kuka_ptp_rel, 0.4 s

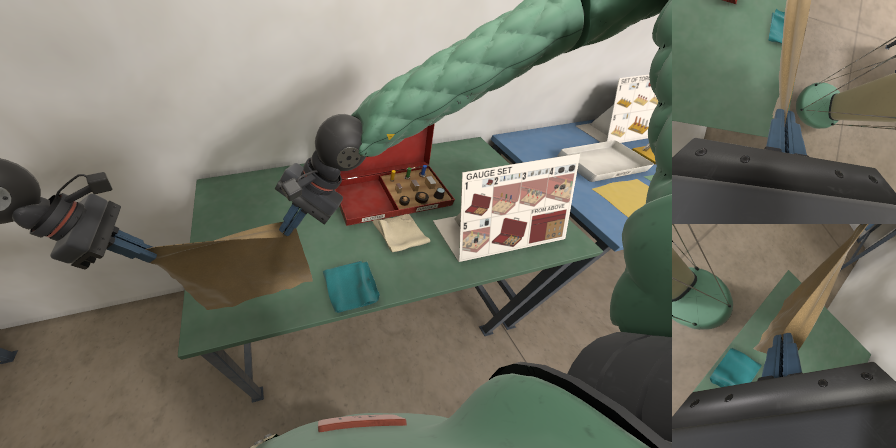R joints 117 41 -126 137 -87 31 124, 515 -13 364, 0 53 -85, 59 69 43, 2. L joints 99 77 -105 137 104 -58 -36, 514 248 365, 0 -51 -86, -100 0 0, 2. Torso joints 889. Base. Head -14 49. Camera 138 -16 795, 63 -16 -76, -25 -97 0

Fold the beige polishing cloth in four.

R: GRIP(0.0)
L: GRIP(1.5)
